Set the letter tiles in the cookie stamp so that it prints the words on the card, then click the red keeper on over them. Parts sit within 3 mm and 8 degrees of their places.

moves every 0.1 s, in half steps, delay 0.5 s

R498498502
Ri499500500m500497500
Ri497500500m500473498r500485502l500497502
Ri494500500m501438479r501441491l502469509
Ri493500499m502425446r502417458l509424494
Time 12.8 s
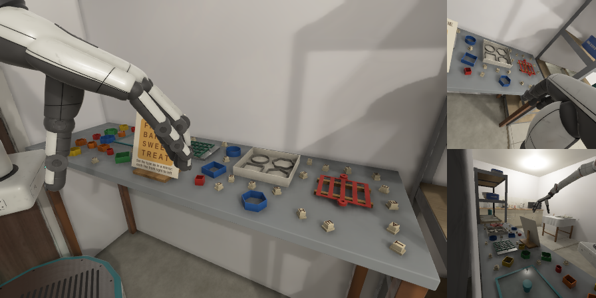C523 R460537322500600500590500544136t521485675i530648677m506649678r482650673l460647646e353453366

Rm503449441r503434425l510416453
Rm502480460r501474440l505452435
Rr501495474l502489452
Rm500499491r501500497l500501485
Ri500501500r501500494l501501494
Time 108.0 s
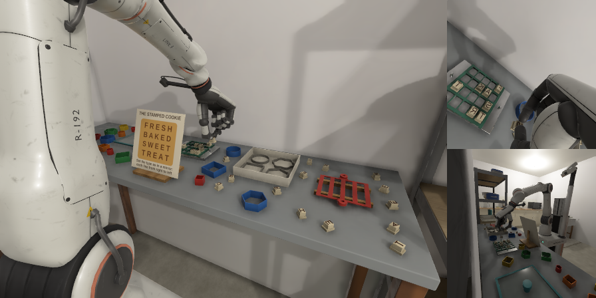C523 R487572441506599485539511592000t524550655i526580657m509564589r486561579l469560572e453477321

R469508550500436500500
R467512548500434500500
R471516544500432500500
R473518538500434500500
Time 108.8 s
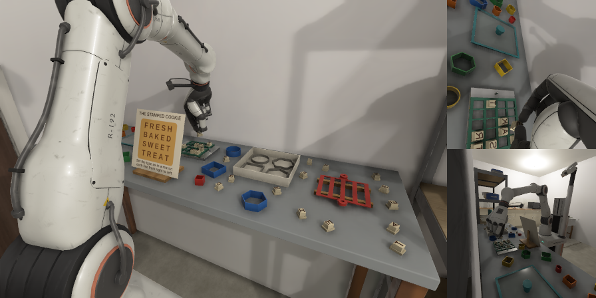C523 R473575465521598495446516583000t524550655i526580657m509564589r486561579l469560572e459487345

R497512503502490501500
R498502499
hold
hold
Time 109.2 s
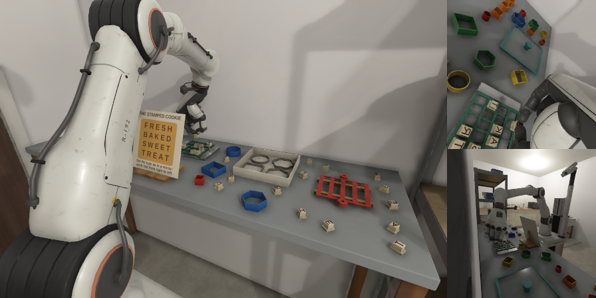C523 R469579471524597503420518558000t524550655i526580657m510564589r486561579l469560572e461494355

hold
hold
hold
hold
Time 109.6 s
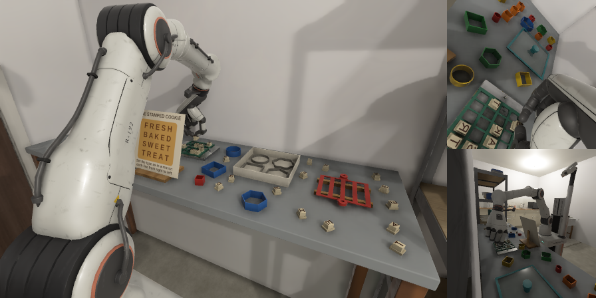C523 R469581472523597505418517554000t524550655i526580657m510564589r486561579l469560572e461495356

hold
R503504497497498500500
R503510497497494500500
R503514497
R500512497
R500510497
R500506497
R498502496
R495498496
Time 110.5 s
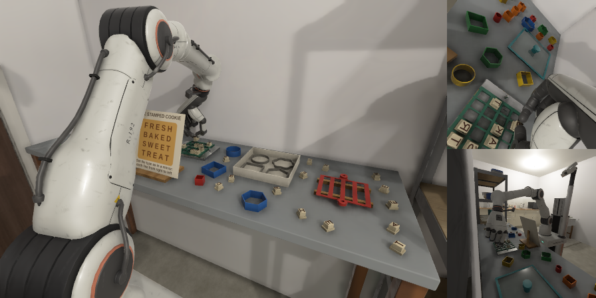C523 R469583472523597504416518552000t524550655i526580657m510564589r486561579l469560572e462496358

R495498496
R500500497499500504500
R504502498498500512500
R508502499497500519500
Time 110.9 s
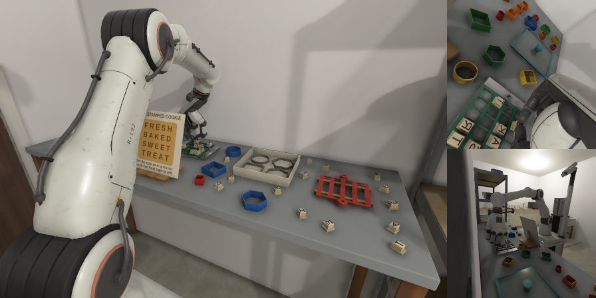C523 R469585472523597504416518552000t524550655i526580657m510564589r486561579l469560572e462497358

R507500498498500514500
hold
hold
hold
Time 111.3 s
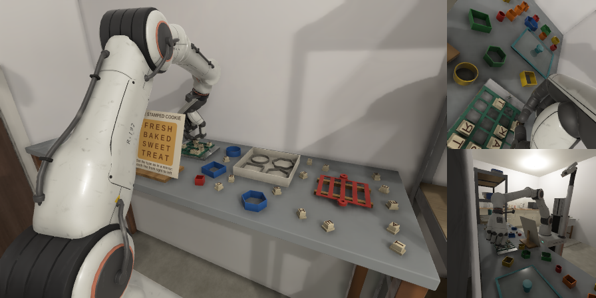C523 R468585472522597504416517552000t524550655i526580657m510564589r486561579l469560572e462497358

Rt500506498i501494497
R501498498500502500500t500502499i500498499
Rt500499500i500501500
R500494497500502500500
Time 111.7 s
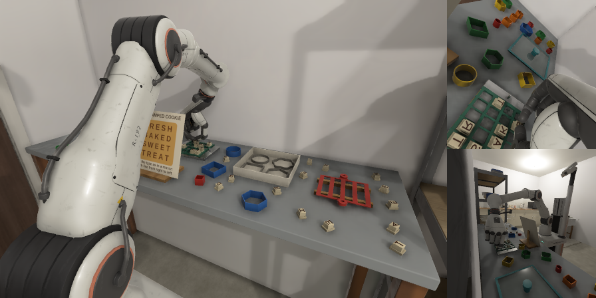C523 R469586472513599503415510552000t524550655i526580657m510564589r486561579l469560572e465499360

R500476494t500499500i500501500
R505456488500502500500t500495500i499506500m500498506r500498505l501497503
R527456471500520500500i499507500m500499508l500498504
R552468450500542503500t500497500m499500508r500497509l501497508
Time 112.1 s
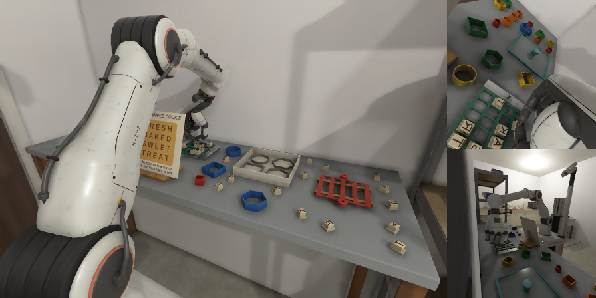C523 R469586472513599502416510553000t524550655i526580657m509564589r486561579l469560572e465499360

R573478438500554503500m499500508r500499506l500499505
R581486438500556503500m500500503r499500505
R590492437500556503500m500500503r500500503l501500502
R595494436502556501500m500500503r500499504l501500502
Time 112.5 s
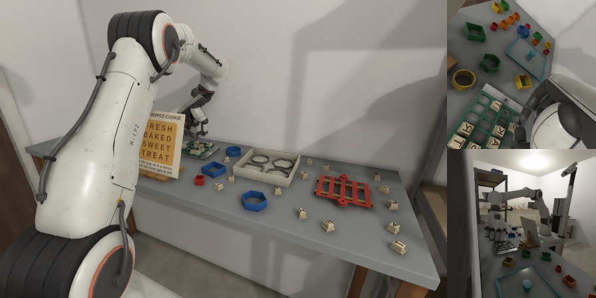C523 R471580469514599501419510558007t524546655i525586657m510562595r486559583l469557575e464495355

R596494439500552500500r500500503l501500502
R597494441500552500500m500500503r500499502l500500502
R599496442500550500500
R601496442500550500500m500500502l500499502
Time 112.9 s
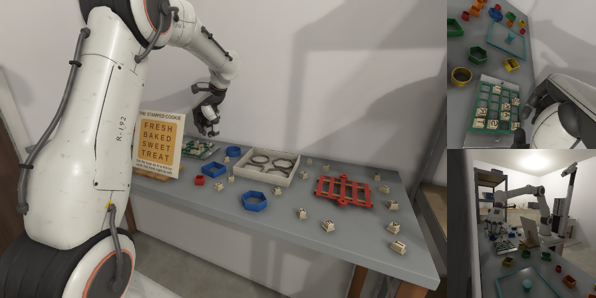C523 R488577456510599497449508586009t524545655i525588657m509562601r486558590l469556581e465485340

R599496445500548500500
R600498446501548498500
R603498446500548497500
R603498446500546497500
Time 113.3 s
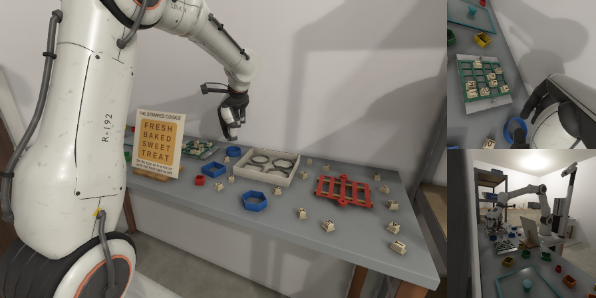C523 R509576443506600494487506599008t524545655i525588657m509562604r486557594l469556584e465481329

R605498447500546497500
R603498448501548498500
R603500448501548498500
R605500450500548497500
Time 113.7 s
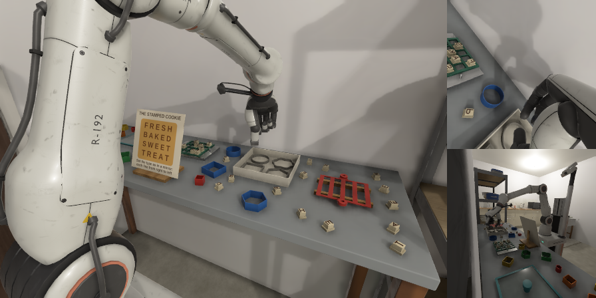C523 R530576431502600494523505597008t524545655i525588657m509562605r486557594l469555585e467479323

R602500453500546497500
R605500453501548496500
R602502453500548494500
R601500457500548494500
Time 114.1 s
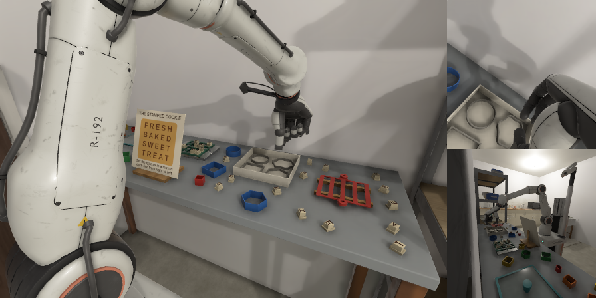C523 R553576420499600496556504583008t524545655i525588657m509562605r486557594l469555585e470480322

R604502457500550494500
R603504458501552496500
R600504462500554494500
R596506466498552496500
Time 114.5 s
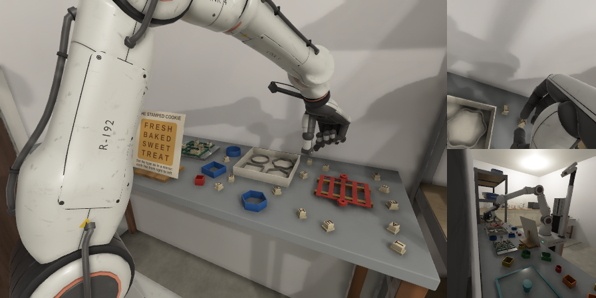C523 R575576410497600497581504558008t524545655i525588657m509562605r486557594l469555585e477482324

R584508474498546496500
R569510480500540494500
R550512487500528494500
R533512491498514496500
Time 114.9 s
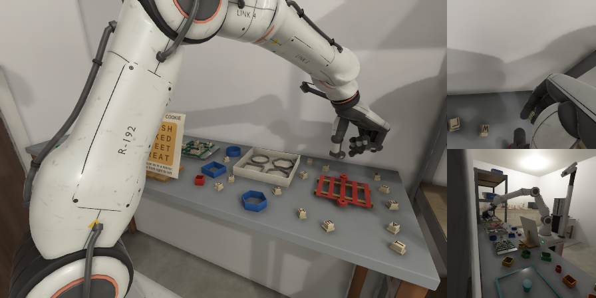C523 R597577401498600500598502522008t524545655i525588657m509562605r486557594l469555585e487488329

R517508496497506497500
R504502498
hold
hold
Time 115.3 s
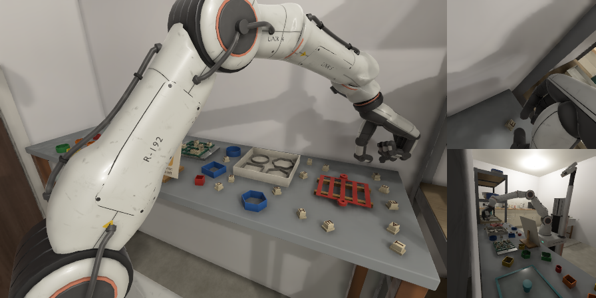C523 R613579396499600501600501493008t524545655i525588657m509562605r486557594l469555585e496496334

hold
hold
R497498500
R496498502
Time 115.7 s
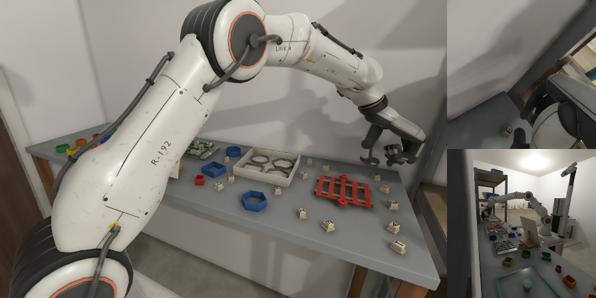C523 R615581396500600500600500490008t524545655i525588657m509562605r486557594l469555585e498498335

hold
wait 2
R499512502500496500500
R497528503500494500500
R499534502500496500500
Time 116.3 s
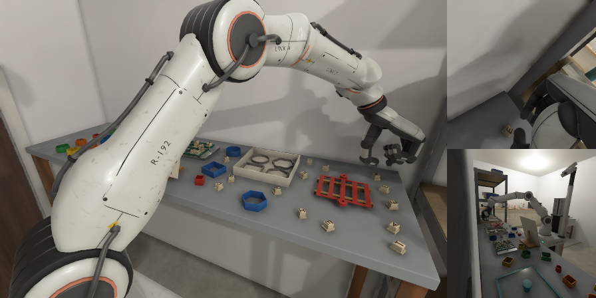C523 R615581396500600500600500490008t524545655i525588657m509562605r486557594l469555585e498498335

R499528502t500503500i500498500
R498520499t501503499i501497499m500500499r500500499l501500499
R498514499t500502500m499500500r500501500l501500500
R498506499t500504500i501494500
